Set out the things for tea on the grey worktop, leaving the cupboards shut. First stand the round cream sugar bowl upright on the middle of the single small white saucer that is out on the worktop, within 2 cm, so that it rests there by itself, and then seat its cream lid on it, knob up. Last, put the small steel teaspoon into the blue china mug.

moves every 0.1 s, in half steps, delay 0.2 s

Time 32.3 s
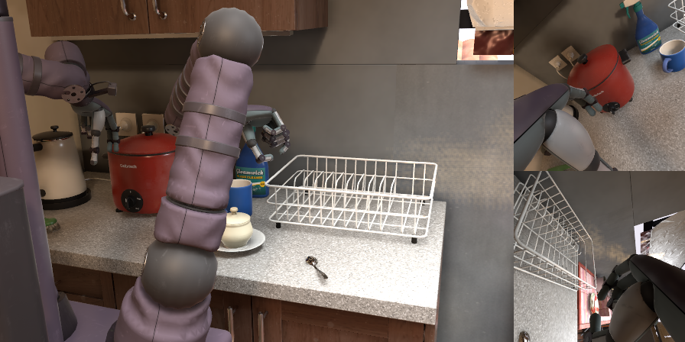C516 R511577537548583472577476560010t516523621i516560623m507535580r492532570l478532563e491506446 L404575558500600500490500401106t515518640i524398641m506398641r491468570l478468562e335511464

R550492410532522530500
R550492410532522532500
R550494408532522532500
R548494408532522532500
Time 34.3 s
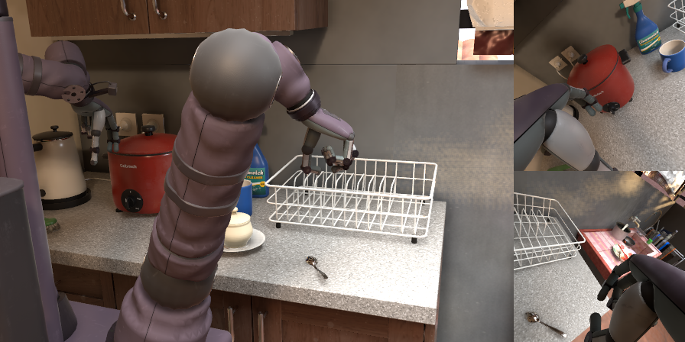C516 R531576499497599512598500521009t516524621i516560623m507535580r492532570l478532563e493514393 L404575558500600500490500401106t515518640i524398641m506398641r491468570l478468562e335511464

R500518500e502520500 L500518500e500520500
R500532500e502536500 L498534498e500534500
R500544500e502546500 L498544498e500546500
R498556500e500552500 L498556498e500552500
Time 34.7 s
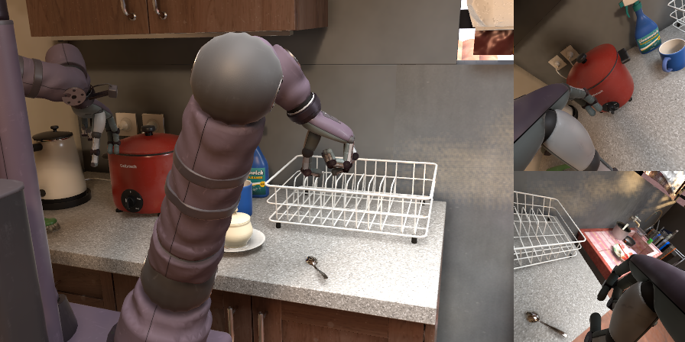C516 R531578499497599512598500521009t516524621i516560623m507535580r492532570l478532563e493516393 L404577558500600500490500401106t515518640i524398641m506398641r491468570l478468562e335514464

R498564500e500554500 L500564500e502554500
R498562500e500554500 L500562500e502554500
R500558500e500554500 L500558500e500554500
R500552498e500554500 L500554500e500554500
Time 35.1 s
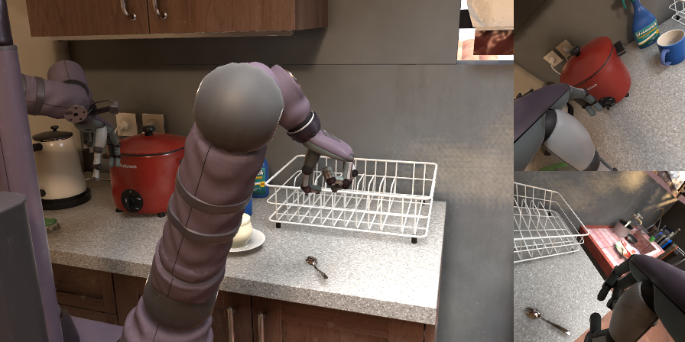C516 R531587500497599512598500521009t516524621i516560623m507535580r492532570l478532563e493523393 L404586558500600500490500401106t515518640i524398641m506398641r491468570l478468562e335520464

R500554498e500554500 L500554500e500554500
R500550498e500554500 L500552500e500554500
R500552500e500554500 L500552498e500554500
R500552500e500554500 L500552498e500554500
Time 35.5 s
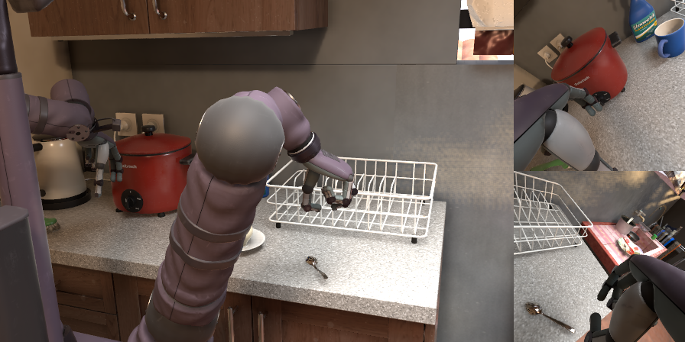C516 R531598499497599512598500521009t516524621i516560623m507535580r492532570l478532563e493534393 L404597558500600500490500401106t515518640i524398641m506398641r491468570l478468562e335531464

R500552500e500554500 L500550498e500554500
R500552500e500554500 L498552500e500554500
R500552500e500554500 L498552500e500554500
R498554498e500554500 L498554500e500554500
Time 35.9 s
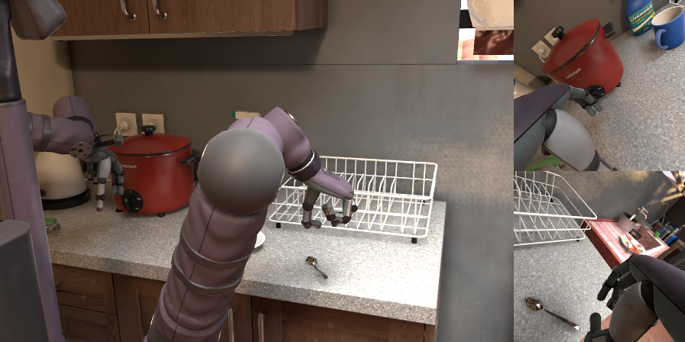C516 R531607500497599512598500521009t516524621i516560623m507535580r492532570l478532563e493543393 L404605558500600500490500401106t515518640i524398641m506398641r491468570l478468562e335540464

R498552498e500554500 L500552500e500554500
R498552498e500554500 L500554500e500554500
R500552500e500554500 L500552500e500554500
R500552500e500554500 L500554498e500554500
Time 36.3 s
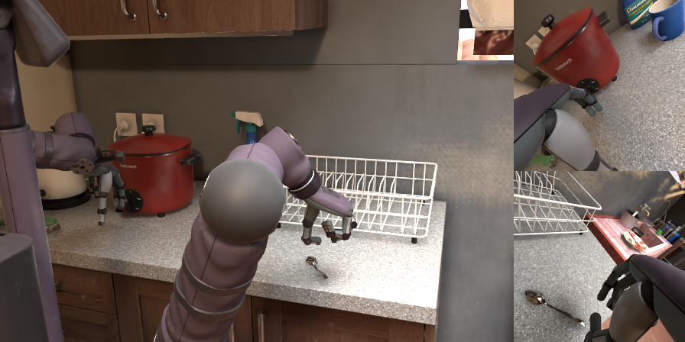C516 R531616499497599512598500521009t516524621i516560623m507535580r492532570l478532563e493552393 L404614558500600500490500401106t515518640i524398641m506398641r491468570l478468562e335549464

R500548500e500554500 L500548498e500554500
R500540500e500554500 L500540498e498554500
R500526500e500542498 L500526500e498542500
hold
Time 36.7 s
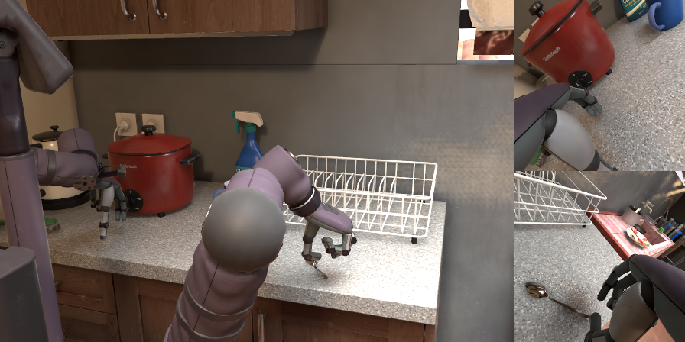C516 R531624499497599512598500521009t516524621i516560623m507535580r492532570l478532563e493561393 L404623558500600500490500401106t515518640i524398641m506398641r491468570l478468562e335558464

hold
hold
R494520500500502500500
R492536500498506500500
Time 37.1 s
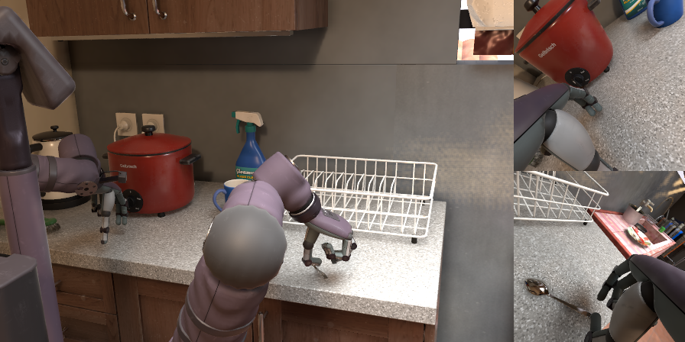C516 R531625500497599512598500521009t516524621i516560623m507535580r492532570l478532563e493564393 L404624558500600500490500401106t515518640i524398641m506398641r491468570l478468562e335561464

R492546500
R496540500
R498528500
hold
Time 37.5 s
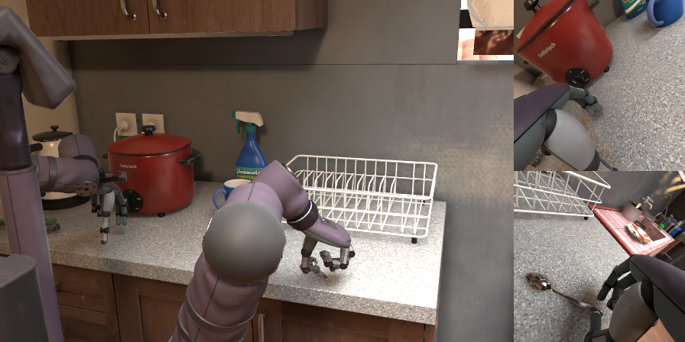C516 R530632500498599511598500519009t516524621i516560623m507535580r492532570l478532563e493563394 L404625558500600500490500401106t515518640i524398641m506398641r491468570l478468562e335561464

hold
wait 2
R500500498t501505500i500495499
R500498498
Ri501495500
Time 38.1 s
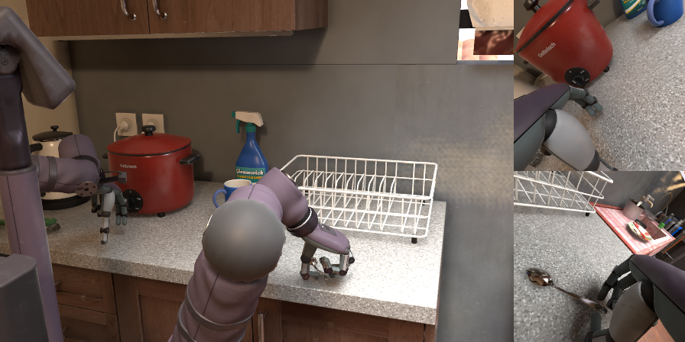C516 R530633500498599511598500519008t516524621i516559623m507535580r492532570l478532563e493563395 L404625558500600500490500401106t515518640i524398641m506398641r491468570l478468562e335561464

R500496498i500495500
R500488498t500501500i500495500
R500476498t500502500i500495500
R500458500t501503500i501495500
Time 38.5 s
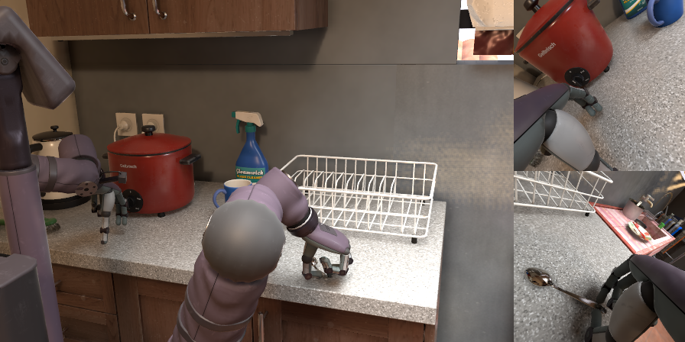C516 R530633499498599511598500519000t517529621i517553623m507535580r492532570l478532563e493563394 L404625558500600500490500401106t515518640i524398641m506398641r491468570l478468562e335561464

R500442500t501503500i501495500
R498436500t500503500
R500438500t500503500
R500458498t500503500
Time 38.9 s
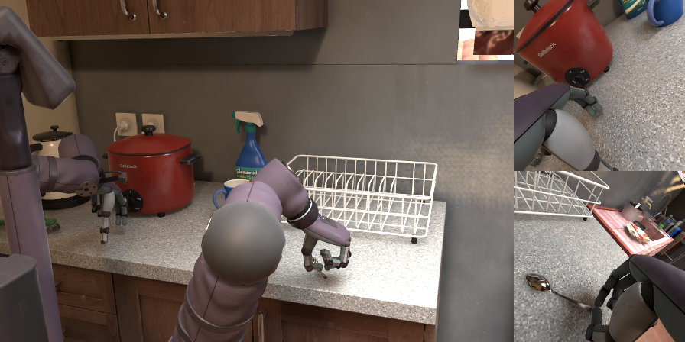C516 R530626499498599511598500519000t517532621i518547623m507535580r492532570l478532563e493563394 L404625558500600500490500401106t515518640i524398641m506398641r491468570l478468562e335561464

Rt501504500
hold
R498498500t500500499i500498499
Rt500501499i501496498m500500497r500501498l500500498
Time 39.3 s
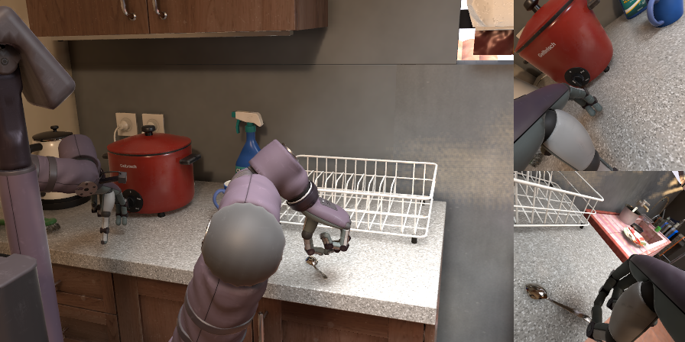C516 R530620499498599511598500519000t517535622i518547624m507535580r492532570l478532563e493564393 L404625558500600500490500401106t515518640i524398641m506398641r491468570l478468562e335561464

Rm500500496r500500497l500500497
R500504500t500501499i500498498
R500514500t499496500i499505499m500500501r499500500l501500500
R500526500502502500500t499492501i498511500m500500503r500500502l500500502
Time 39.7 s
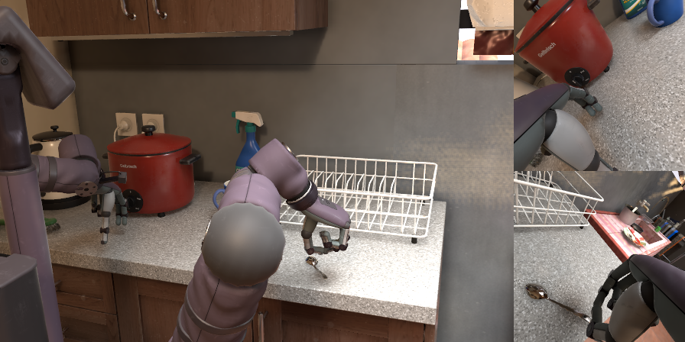C516 R530620499498599511598500519000t517534622i518546623m507535576r492532567l478532560e493564393 L404625558500600500490500401106t515518640i524398641m506398641r491468570l478468562e335561464

R500532500t499492501i498512500r500500503
R500534500t500494500m500500502
R498532500t500497499l500500501
R498532500i500501500
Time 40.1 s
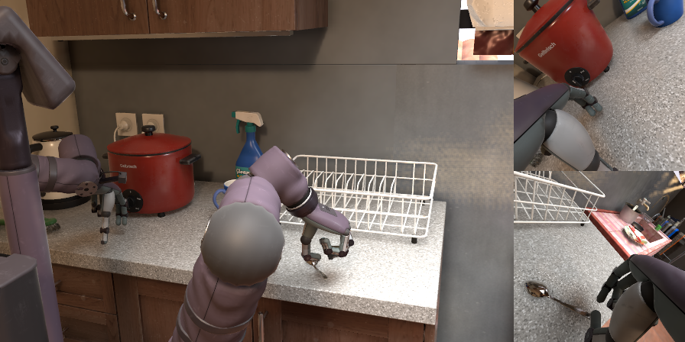C516 R530624500498599512598500518006t516526622i516558623m507535579r491532570l478532562e492563394 L404625558500600500490500401106t515518640i524398641m506398641r491468570l478468562e335561464

R498532500
R500532500
R500530500
R500524500
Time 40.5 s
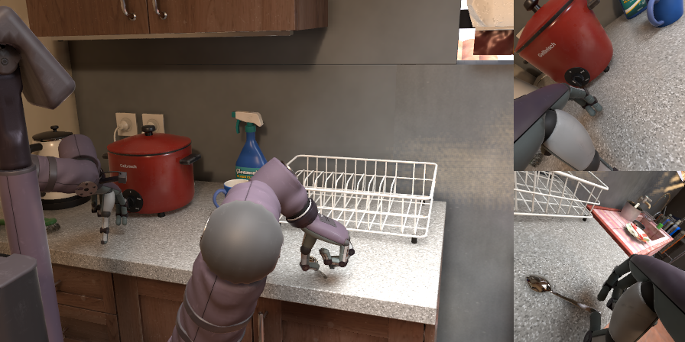C516 R530629500498599512598500518008t516524621i516559623m507535580r491532570l478532563e492563394 L404625558500600500490500401106t515518640i524398641m506398641r491468570l478468562e335561464

R500516498500502500500
hold
hold
hold
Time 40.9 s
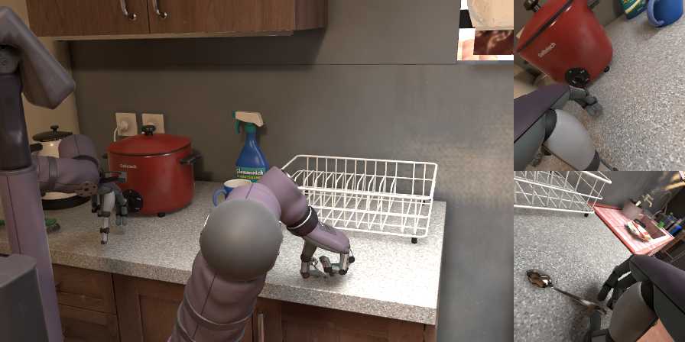C516 R530633500498599512599500517008t516524621i516559623m507535580r491532570l478532563e492563395 L404625558500600500490500401106t515518640i524398641m506398641r491468570l478468562e335561464

hold
Rt500505500i500495500
hold
Ri500495500
Ri500495500
Rt500501500i500495500
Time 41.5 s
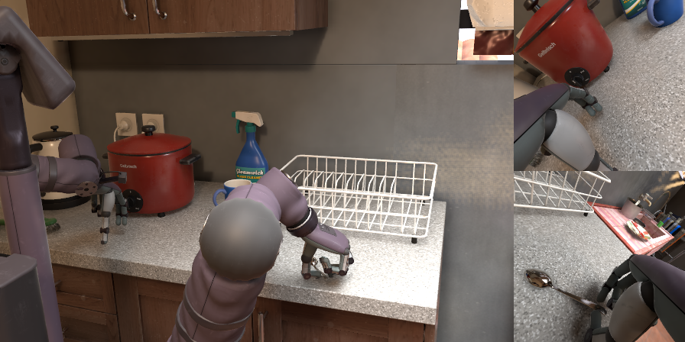C516 R530633500498599512599500517002t516529621i516555623m507535580r491532570l478532563e492563395 L404625558500600500490500401106t515518640i524398641m506398641r491468570l478468562e335561464

Rt501502500i501495500
Rt501503500i501495499
Rt501503500i501495499
Rt500501499i500498498
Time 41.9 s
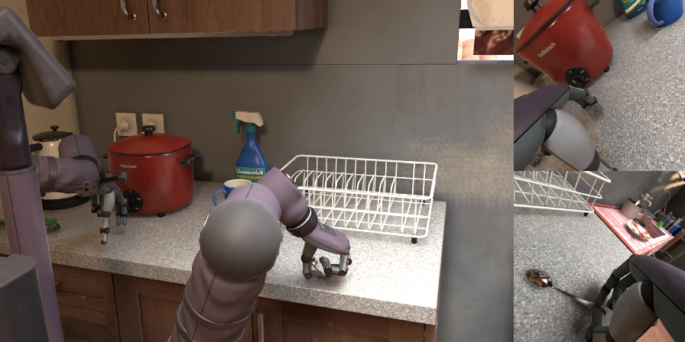C516 R530633500498599512599500517000t517530621i517551623m507535580r491532570l478532563e492563395 L404625558500600500490500401106t515518640i524398641m506398641r491468570l478468562e335561464

Rt500505497i501495496m500500497r500501497l500500497
Rt500509496i501492494m500500496r500500496
Rm500500496r500500496l500500497
Rt501510496i502491496m500500496r500501496l500501497
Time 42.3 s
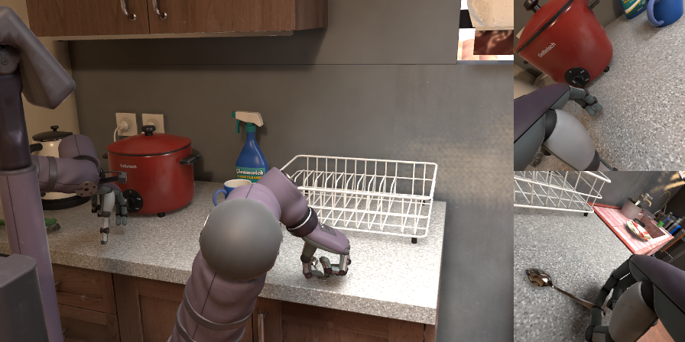C516 R530633500498599512599500517000t517530622i517549622m507535578r491533568l478532561e492563395 L404625558500600500490500401106t515518640i524398641m506398641r491468570l478468562e335561464

Rm500500496r500501496l500501497
Rm500500496r500501497l500501497
Rm500500496r500501497l500501497
hold
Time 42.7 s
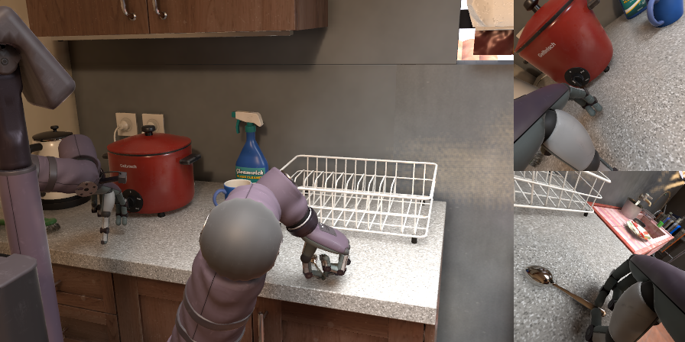C516 R530633500498599512599500517000t517530623i519547621m507535572r491533563l478533557e492563395 L404625558500600500490500401106t515518640i524398641m506398641r491468570l478468562e335561464

Ri500494498m500500496r500501497l500501497
R498496500
R498488500t501511494i500495498m500501498r500501498l500501498
R500476500
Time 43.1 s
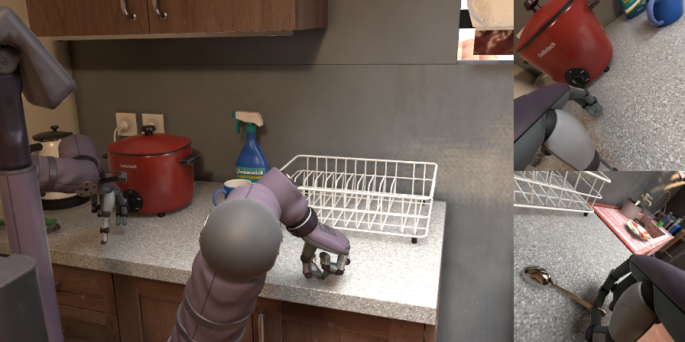C516 R530633500498599512599500517000t517530623i518547621m507535568r491535559l478534553e492563395 L404625558500600500490500401106t515518640i524398641m506398641r491468570l478468562e335561464

R500458500m500502499r499502499l499501499e506506492
R500442498e508506490
R500434498
R500438498
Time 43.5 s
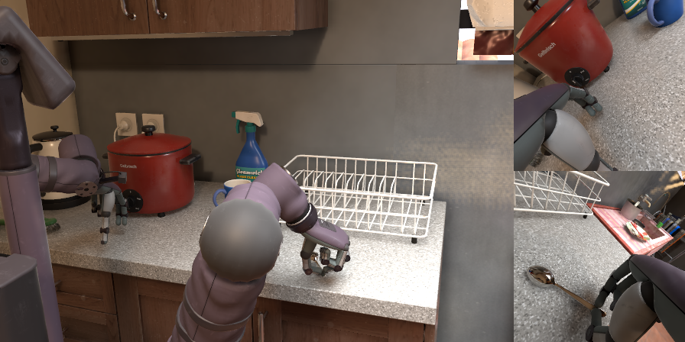C516 R530629500498599512599500517000t517530623i518547621m507537566r491536558l477535552e493563394 L404625558500600500490500401106t515518640i524398641m506398641r491468570l478468562e335561464

R500456500
R498476500
Ri501495499
hold
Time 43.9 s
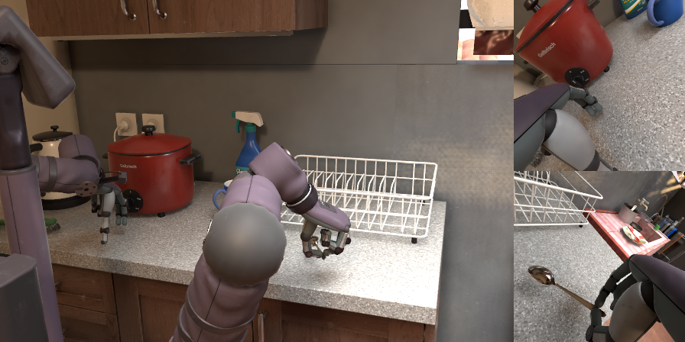C516 R530620500498599512599500517000t517530623i518547621m507538566r490537558l477535552e493563393 L404625558500600500490500401106t515518640i524398641m506398641r491468570l478468562e335561464

hold
R498494512492496498500
R496488524484490496500
R490480542474484494500
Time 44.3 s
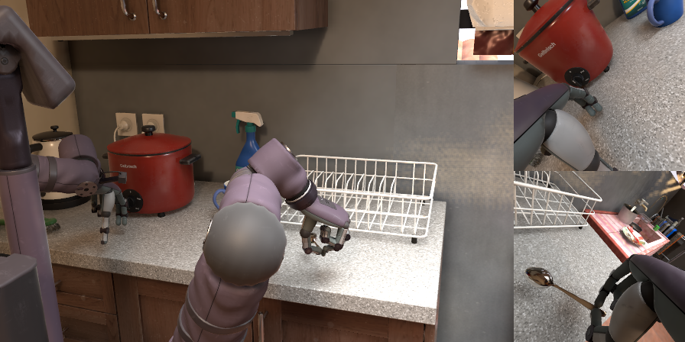C516 R530619500498599512599500517000t517530623i518547622m507538566r490537558l477535552e493563394 L404625558500600500490500401106t515518640i524398641m506398641r491468570l478468562e335561464

R488474552468482492500t502512493i500496499
R486472558464480490500
R484472562462478488500
R482472562462478488500
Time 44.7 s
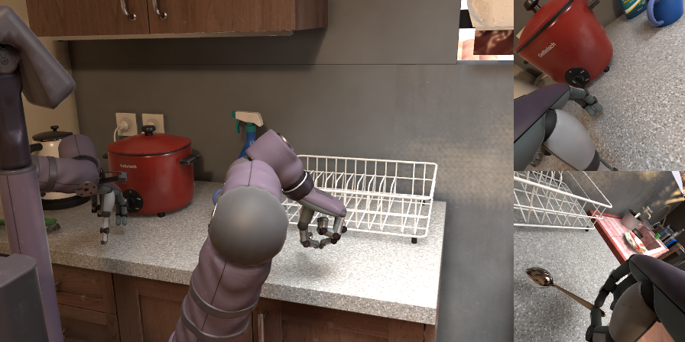C516 R529616506501600497597500525000t517530623i518547622m507538566r490537558l477535552e495559407 L404625558500600500490500401106t515518640i524398641m506398641r491468570l478468562e335561464

R482472562462478486500
R482472560462478486500
R484474560462478484500
R484474558464478482500
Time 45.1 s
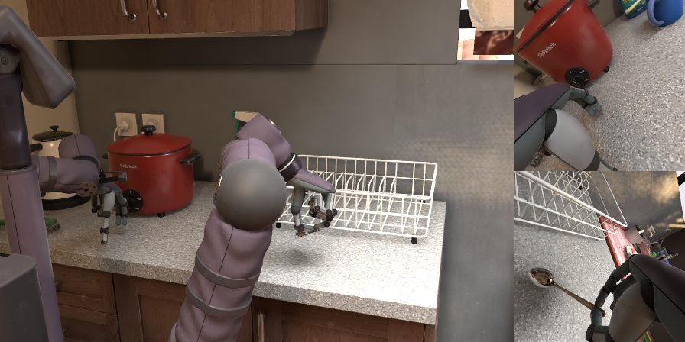C516 R527611515510597476593500537000t517530622i518547622m507538566r490537558l477535552e495556425 L404625558500600500490500401106t515518640i524398641m506398641r491468570l478468562e335561464

R482474558464478480500
R480474558464478480500
R480476558464478480500
R482476556466480478500
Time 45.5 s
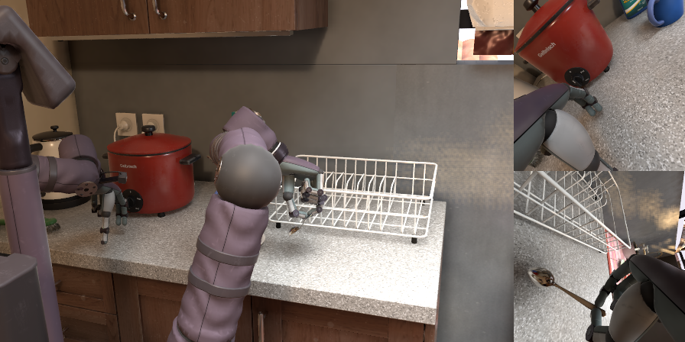C516 R524607524524588458587499549000t517530622i518547622m507538566r490537558l477535552e493556441 L404625558500600500490500401106t515518640i524398641m506398641r491468570l478468562e335561464

R484476552468480478500
R486480544474482480500
R488484532480486484500
R494490518
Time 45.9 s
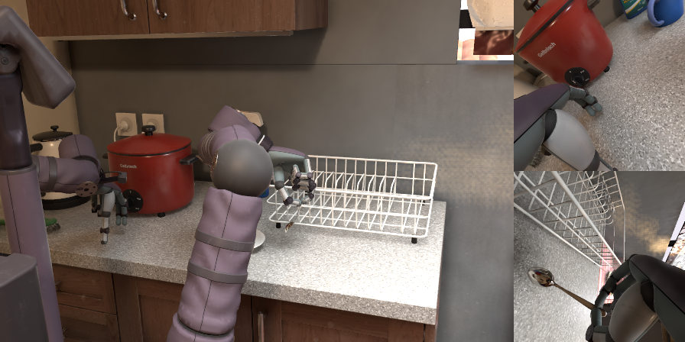C516 R522602533540574446581500559000t517530622i518547622m507538566r490537558l477535552e490558454 L404625558500600500490500401106t515518640i524398641m506398641r491468570l478468562e335561464

hold
hold
hold
hold
